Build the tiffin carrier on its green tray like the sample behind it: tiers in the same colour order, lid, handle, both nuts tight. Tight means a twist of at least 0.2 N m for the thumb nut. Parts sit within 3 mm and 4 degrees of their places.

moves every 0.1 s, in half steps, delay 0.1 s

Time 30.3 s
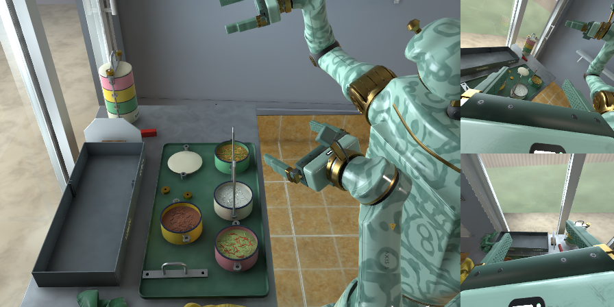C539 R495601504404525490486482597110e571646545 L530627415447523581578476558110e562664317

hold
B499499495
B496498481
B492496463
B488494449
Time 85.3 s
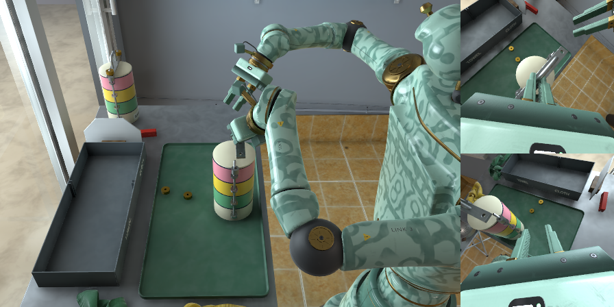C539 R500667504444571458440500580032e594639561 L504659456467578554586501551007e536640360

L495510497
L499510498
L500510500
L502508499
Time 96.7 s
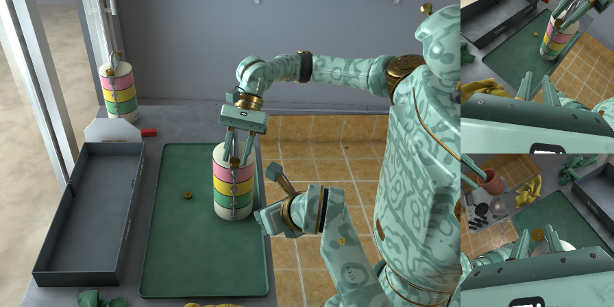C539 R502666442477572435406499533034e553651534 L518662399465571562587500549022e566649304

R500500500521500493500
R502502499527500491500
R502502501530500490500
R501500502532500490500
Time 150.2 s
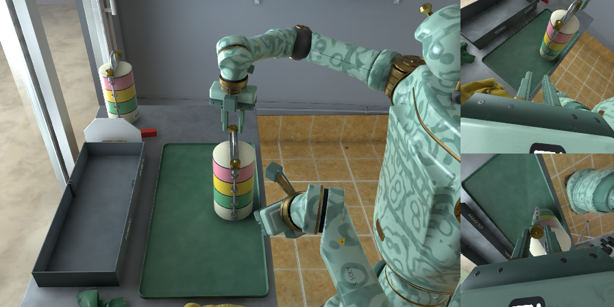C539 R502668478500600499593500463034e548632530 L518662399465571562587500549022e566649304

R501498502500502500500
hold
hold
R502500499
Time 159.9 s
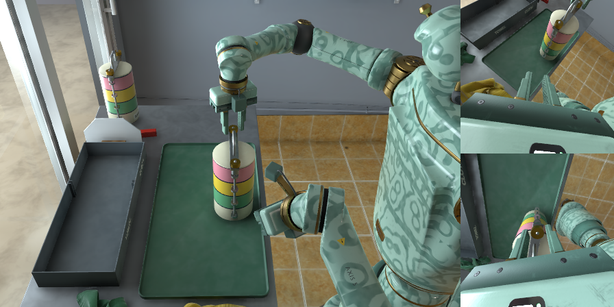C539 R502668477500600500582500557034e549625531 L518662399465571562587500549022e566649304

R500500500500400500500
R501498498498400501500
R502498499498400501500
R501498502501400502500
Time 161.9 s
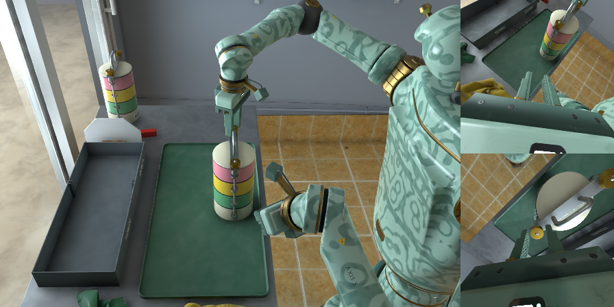C539 R502668477500600499476499403034e552611530 L518662399465571562587500549022e566649304

R502498499500442500500
hold
hold
hold
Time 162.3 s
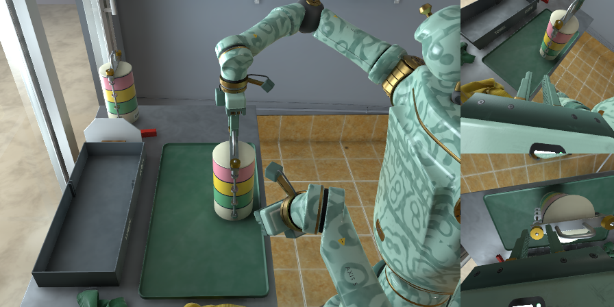C539 R502668477500600499511499401034e552610530 L518662399465571562587500549022e566649304

R500498500502500499466
R500498500502508499500
R500500500500544500500
R502500501500584500500
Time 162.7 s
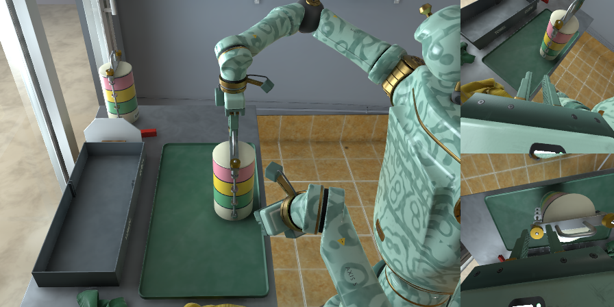C539 R502668477501600500496500400034e552611530 L518662399465571562587500549022e566649304

R502500501500602500500
R502498499501604502500
R500498500501604502500
R500498500498604501500
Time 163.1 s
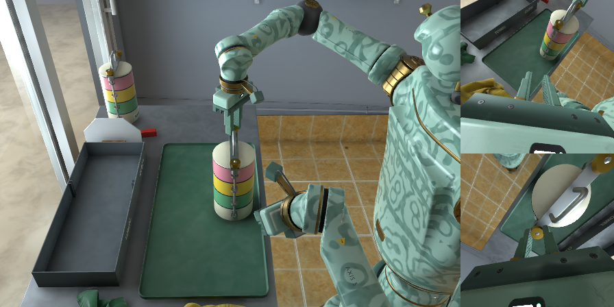C539 R502668477501600500426500433023e551613530 L518662399465571562587500549022e566649304

R502498499498604501500
R502498499500604500500
R500498500500604500500
R502498499501604502500
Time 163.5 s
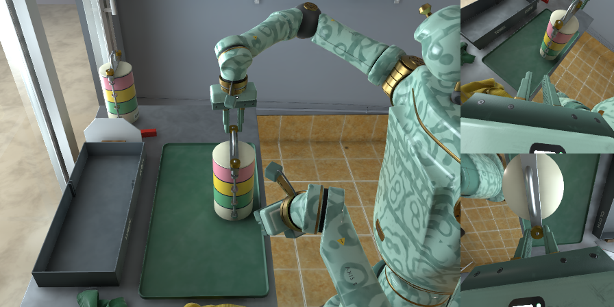C539 R502668477501600499400501506023e551615531 L518662399465571562587500549022e566649304

R502498499501604502500
R500498500500604500500
R500498500500604500500
R502498499500604500500
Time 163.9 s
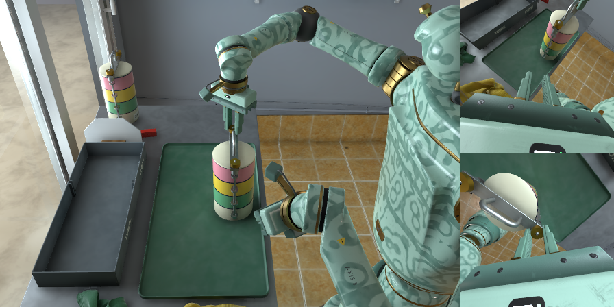C539 R502668477500600499435501576023e550618531 L518662399465571562587500549022e566649304

R502500499500604500500e496520501
R502498499500604500500
R502500499500604500500
R502500499500604500500
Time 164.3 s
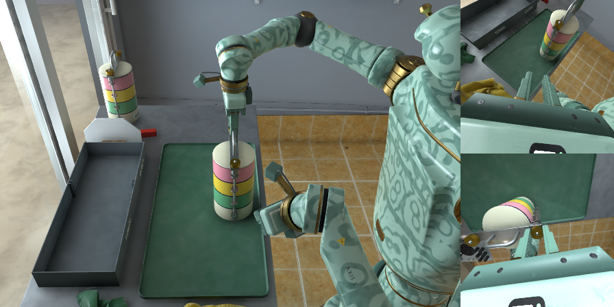C539 R502668478500600499510501600023e550622532 L518662399465571562587500549022e566649304

R502500499500604500500
R502500499500604500500
R502498499500604500500
R502498499500604500500
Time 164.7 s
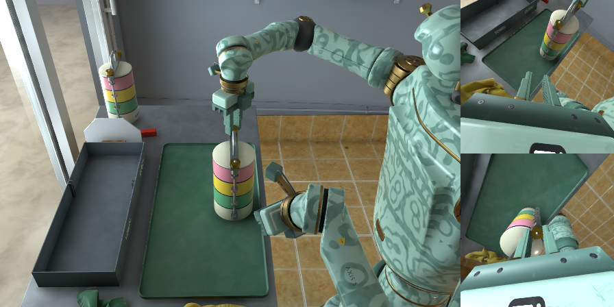C539 R502668478500600499578501562023e549625532 L518662399465571562587500549022e566649304

R500500500500604500500
R500500500500604500500
R502500499500604500500
R502500499500604500500
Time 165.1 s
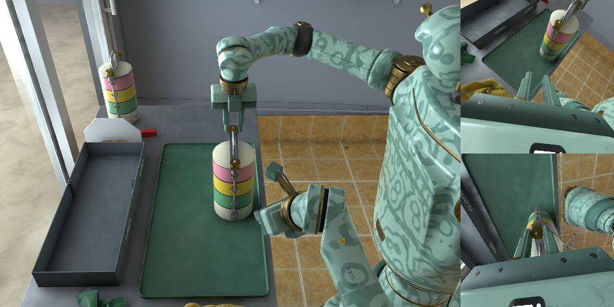C539 R502668478500600500599500487023e548629531 L518662399465571562587500549022e566649304

R502498499500604500500
R502498499500604500500
R502500499500604500500
R502500499500596500511e496528493
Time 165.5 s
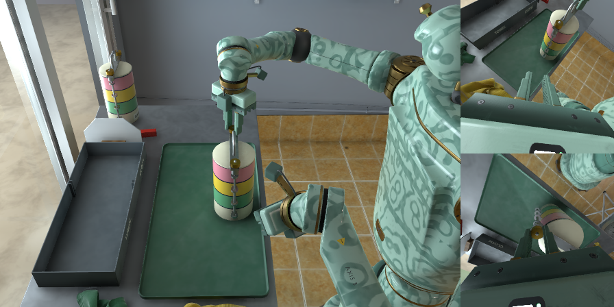C539 R502668478500600500559500420023e548633530 L518662399465571562587500549022e566649304

R500500500500560500500
hold
R502498499500502500500
R502498499
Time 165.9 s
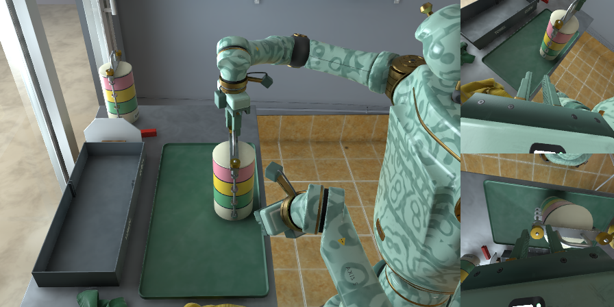C539 R502668478500600500536500407034e547636529 L518662399465571562587500549022e566649304

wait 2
R500500500500476500500
R500500500500452500500
R502498499500444500500
R502498499500446500500
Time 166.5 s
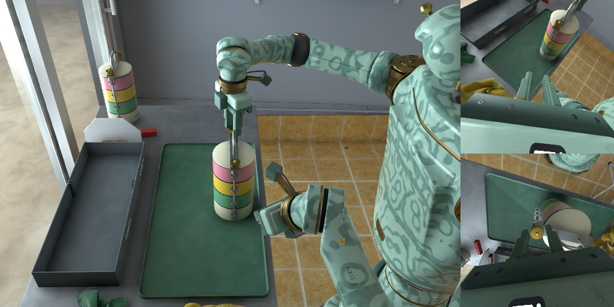C539 R502669478500600500557500418034e547634530 L518662399465571562587500549022e566649304

R502498499498468501500
hold
R502500501500498500500
hold
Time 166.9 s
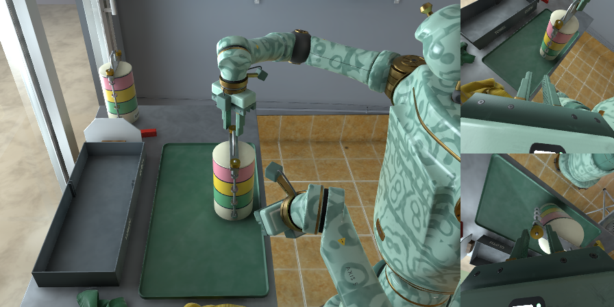C539 R502668478500600499572499431034e548633530 L518662399465571562587500549022e566649304

R500498500
R500498500500494500500
R500498500500458500500
R502498499500418500500
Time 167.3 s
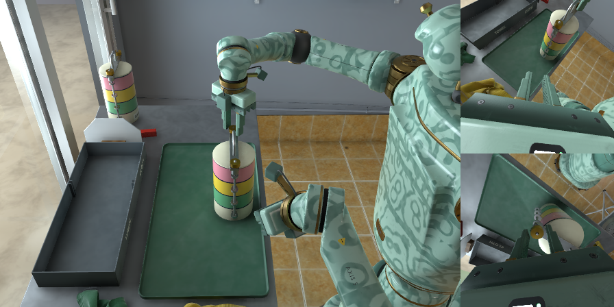C539 R502669478500600499577499436034e548632530 L518662399465571562587500549022e566649304

R502500499500400500500
R502500499500396500500
R500498500500396500500
R500498500498396501500
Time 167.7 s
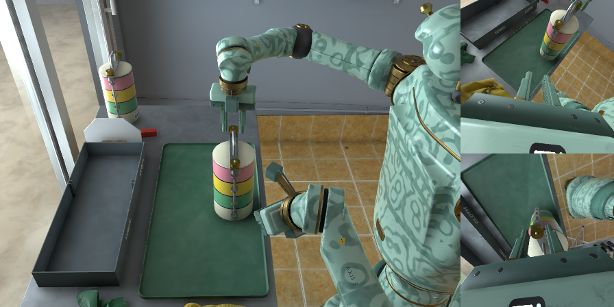C539 R502669477501600500600499507034e548628531 L518662399465571562587500549022e566649304

R501498502498398501500
R502498501501396502500
R502498499501396502500
R502498499500398500500
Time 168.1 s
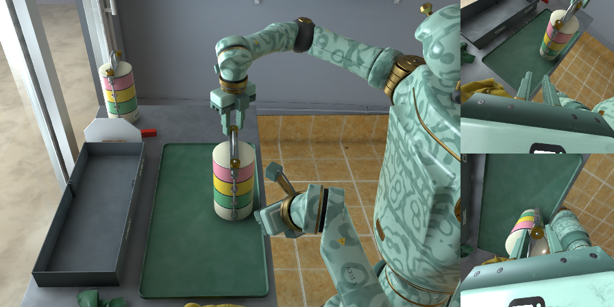C539 R502669478500600500565500576034e549624532 L518662399465571562587500549022e566649304

R500498500500398500500
R500500500500396500500
R500500500500396500500
R502498499500398500500
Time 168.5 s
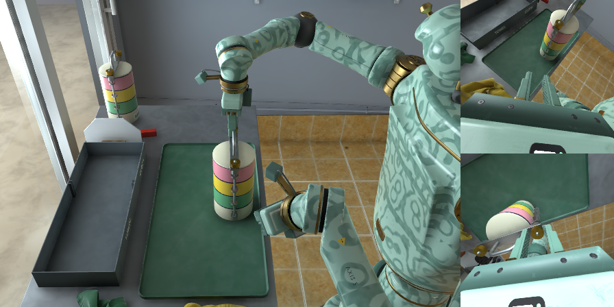C539 R502669478500600500491500600034e550620531 L518662399465571562587500549022e566649304

R502498499500396500500
R500498500500396500500
R500500500500398500500
R502498499500398500500
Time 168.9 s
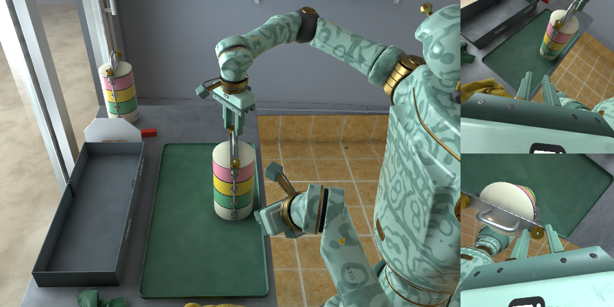C539 R502669477500600500422500563034e551617531 L518662399465571562587500549022e566649304

R502498499499396498500
R502498501499396498500
R501500502500396500500
R500500500500398500500
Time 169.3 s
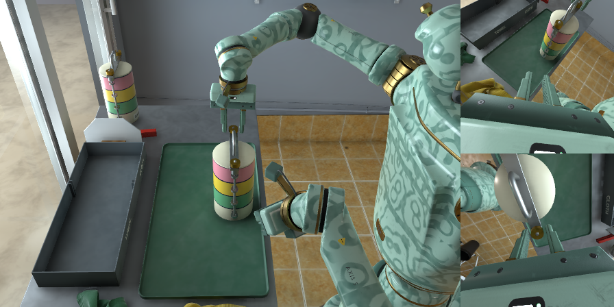C539 R502669477501600500401501488034e551614531 L518662399465571562587500549022e566649304

R500498500500398500500
R502498499500396500500
R502498499500396500500
R502498499500396500500
